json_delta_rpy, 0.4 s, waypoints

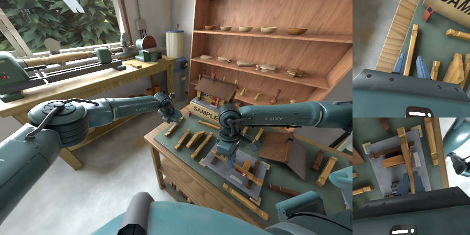R 289 -290 71, -29 -18 -94, -54 84 0, 14. L 588 -137 57, 32 -34 -88, -72 -69 0, 29. Base. Camera 112 -21 500, 74 -19 -64, -25 -97 0

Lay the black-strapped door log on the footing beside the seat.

{"right": {"position": {"x": -1.0, "y": 1.6, "z": -10.5}, "rotation": {"roll": 0.3, "pitch": -0.1, "yaw": 1.7}, "grip": 0.08}, "left": {"position": {"x": 0.1, "y": 0.0, "z": 0.0}}}
